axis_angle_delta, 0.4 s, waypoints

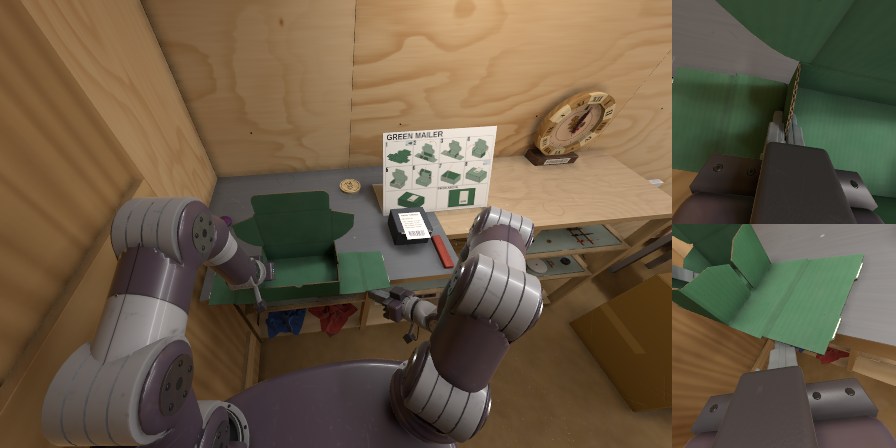R 356 -197 880, 68 56 -47, 50 -83 -26, 0. L 469 124 922, 53 -4 -85, -8 -100 0, 6. Base. Camera 18 -16 1613, 65 -13 -75, -19 -98 0

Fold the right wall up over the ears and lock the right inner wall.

right position: 0.7 0.2 5.9; rotation: 0.78 0.44 -0.44 16.3; gripper: 1.3
left position: 0.1 0.0 -0.4; rotation: 0.00 -0.89 0.46 1.1; gripper: 0.0
base: 0.0 0.0 0.0
